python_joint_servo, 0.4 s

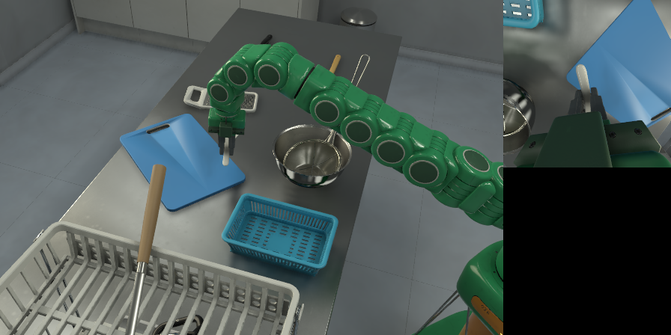R joints 39 24 6 -1 -4 36 -112, 605 -619 996, 2 -1 -100, 87 -48 2, 16. Camera 1016 340 1894, -33 -65 -68, -90 44 2
arm.servo_j([0.676, 0.418, 0.105, -0.010, -0.064, 0.632, -1.963])
arm.gripper.move(0.016)

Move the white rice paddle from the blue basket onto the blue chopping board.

arm.servo_j([0.759, 0.439, 0.060, -0.026, -0.033, 0.639, -2.259])
arm.gripper.move(0.006)
